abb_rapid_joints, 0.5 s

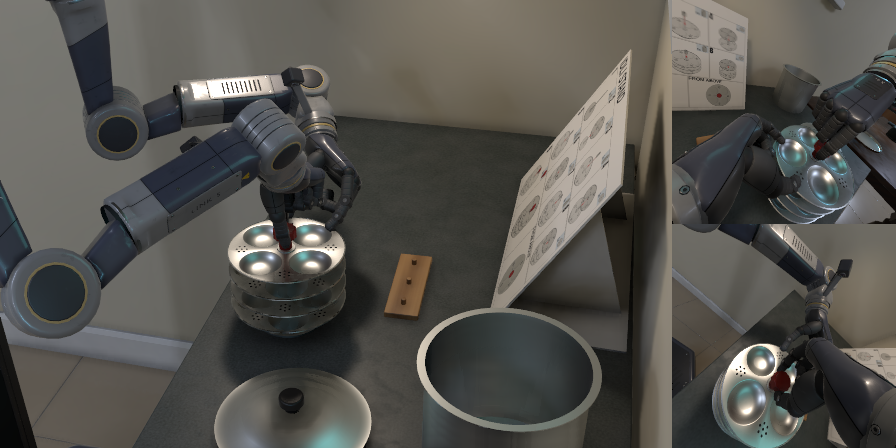R joints 13 40 -62 82 60 -74 -44, 414 76 150, 1 0 -100, -6 100 0, 13, tips 11 27 123, 21 65 126, 7 45 63, -10 43 56, -22 42 51. L joints 14 11 15 75 63 -93 -25, 435 146 130, -27 -83 -50, -95 31 0, 35, tips 15 -12 124, 15 -81 125, 6 -44 74, -10 -41 66, -21 -39 60. Torso joints 679. Base. Camera 719 -976 884, -18 81 -55, 98 20 -3
T_ROB_R: MoveAbsJ [12.8,39.9,-62.1,82.2,60.3,-73.7,-44.1], vmax, fine, tool0;
T_ROB_R: g_MoveTo 13.2;
T_ROB_R: Set_thumb [10.6,27.0,123.5];
T_ROB_R: Set_index [21.0,65.3,125.5];
T_ROB_R: Set_middle [6.6,45.1,62.5];
T_ROB_R: Set_ring [-10.2,42.8,55.6];
T_ROB_R: Set_little [-22.0,42.1,51.0];
T_ROB_L: MoveAbsJ [13.6,11.3,15.2,75.1,63.3,-93.3,-24.9], vmax, fine, tool0;
T_ROB_L: g_MoveTo 35.4;
T_ROB_L: Set_thumb [14.9,-11.9,124.3];
T_ROB_L: Set_index [14.6,-80.7,125.1];
T_ROB_L: Set_middle [6.4,-43.8,74.0];
T_ROB_L: Set_ring [-9.8,-40.7,65.6];
T_ROB_L: Set_little [-21.0,-39.0,59.5];
Set_torso [679.0];
Set_base [0.0,0.0,0.0];

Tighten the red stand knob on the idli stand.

T_ROB_R: MoveAbsJ [3.6,50.1,-60.2,65.3,77.8,-85.4,-76.7], vmax, fine, tool0;
T_ROB_R: g_MoveTo 0.0;
T_ROB_R: Set_thumb [16.0,49.9,116.1];
T_ROB_R: Set_index [19.0,40.3,115.5];
T_ROB_R: Set_ring [-10.7,42.4,56.0];
T_ROB_R: Set_little [-21.6,42.1,51.0];
T_ROB_L: MoveAbsJ [13.7,11.1,15.3,74.8,63.1,-92.9,-25.6], vmax, fine, tool0;
T_ROB_L: Set_thumb [4.6,-14.0,123.4];
T_ROB_L: Set_index [13.6,-84.5,125.8];
T_ROB_L: Set_middle [5.7,-43.9,73.9];
T_ROB_L: Set_ring [-9.9,-40.7,64.8];
T_ROB_L: Set_little [-20.7,-39.0,59.6];
Set_base [0.0,-0.1,0.0];
